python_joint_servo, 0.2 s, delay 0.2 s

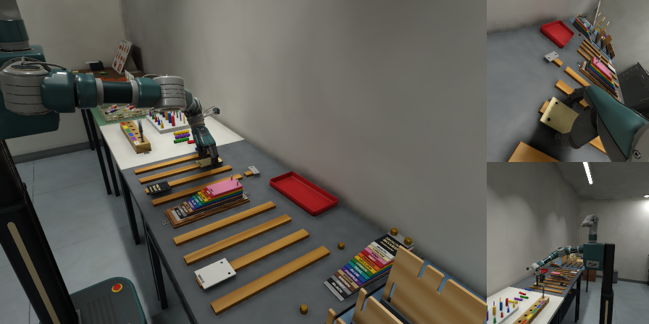R joints 82 3 -114 61 -104 98 -28, 579 -32 23, 0 -1 -100, -1 -100 1, 62, tips 15 8 125, 24 86 126, 6 86 125, -10 40 66, -22 39 59. Torso joints 762. Base. Camera 119 -1028 598, 47 75 -47, 85 -53 0
arm.servo_j([1.423, 0.046, -1.990, 1.063, -1.815, 1.707, -0.483])
arm.gripper.move(0.062)
arm.move_thumb(0.015, 0.008, 0.125)
arm.move_index(0.024, 0.086, 0.126)
arm.move_middle(0.006, 0.086, 0.125)
arm.move_ring(-0.010, 0.040, 0.066)
arm.move_little(-0.022, 0.039, 0.059)
torso.move(0.762)
base.move(0.000, 0.000, 0.000)

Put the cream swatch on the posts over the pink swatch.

arm.gripper.move(0.051)
arm.move_thumb(0.015, 0.013, 0.125)
arm.move_index(0.024, 0.080, 0.126)
arm.move_middle(0.006, 0.080, 0.125)
arm.move_little(-0.021, 0.039, 0.059)
